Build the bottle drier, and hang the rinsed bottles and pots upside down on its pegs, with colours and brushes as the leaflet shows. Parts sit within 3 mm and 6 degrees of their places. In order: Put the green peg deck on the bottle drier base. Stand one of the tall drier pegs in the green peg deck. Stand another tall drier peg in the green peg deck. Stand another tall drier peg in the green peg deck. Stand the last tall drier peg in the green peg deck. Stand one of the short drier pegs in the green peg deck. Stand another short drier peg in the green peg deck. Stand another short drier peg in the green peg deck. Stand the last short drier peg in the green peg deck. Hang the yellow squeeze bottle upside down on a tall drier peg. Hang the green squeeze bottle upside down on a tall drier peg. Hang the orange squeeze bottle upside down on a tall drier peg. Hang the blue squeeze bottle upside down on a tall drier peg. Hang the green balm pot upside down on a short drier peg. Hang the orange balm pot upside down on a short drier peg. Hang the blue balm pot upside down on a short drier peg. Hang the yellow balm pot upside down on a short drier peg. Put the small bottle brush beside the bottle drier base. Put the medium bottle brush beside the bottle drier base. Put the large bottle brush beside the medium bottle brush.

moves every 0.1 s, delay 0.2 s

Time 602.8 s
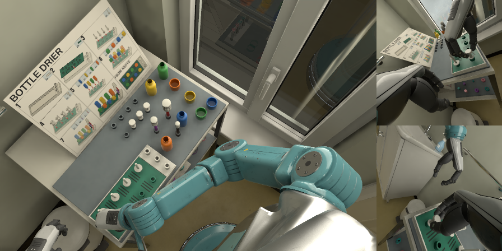C569 R450739267498600500401498511017t515530625i521562626m504561626e534708306 L413735255500600500489500401030t515476625i521431626m504431625e427659169

Rt500498500i500503500m500503500
R500499500t500497500i500503500m500504500
R500490500t500494500i500507500m500508500
R500479501500499500500
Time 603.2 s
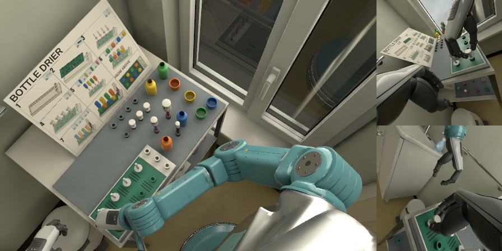C569 R450739268498600500401498512020t515528625i521564626m504563626e534708306 L413735255500600500489500401030t515476625i521431626m504431625e427659169

R500469506500500500500
R501466515500502500500e491490513
R502477532500503499500
R503492547500503499500
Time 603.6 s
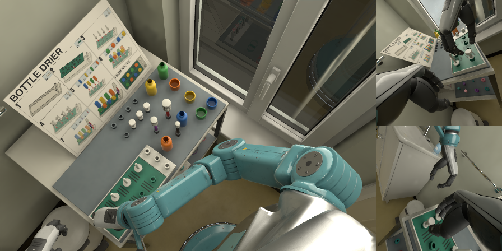C569 R450730269497600500401497512033t515523625i521570626m504571626e531705309 L413735255500600500489500401030t515476625i521431626m504431625e427659169

R504500555500503499500
R504501556500503500500
R504501556500502500500
R504502556500502500500
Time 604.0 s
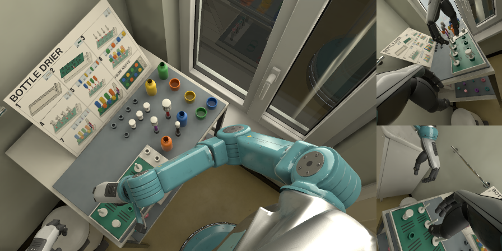C569 R452726289499600500401499516033t515523625i521571626m504571626e537702321 L413735255500600500489500401030t515476625i521431626m504431625e427659169

R504501556500503500500
R504501556500503499500
R504501556500503499500
R503501556500503500500e514485519
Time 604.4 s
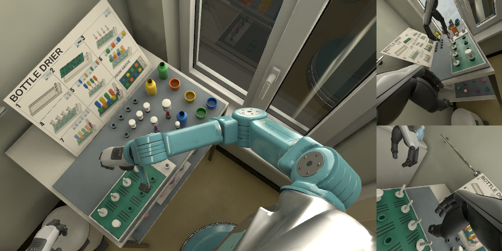C569 R453727309499600500402499519033t515523625i521571626m504571626e544699328 L413735255500600500489500401030t515476625i521431626m504431625e427659169

R504501556501503500500
R504503554501503500500
R503511545500503500500
R502521534500503500500
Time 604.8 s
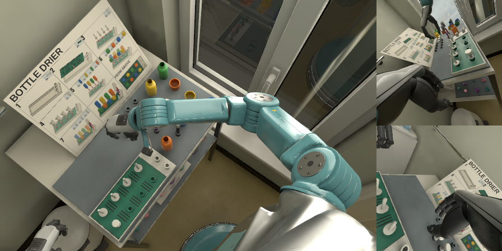C569 R455727333500600500403500523033t515523625i521571626m504571626e549693336 L413735255500600500489500401030t515476625i521431626m504431625e427659169

R502531519
R501534506500502500500
R500528500
R500518499
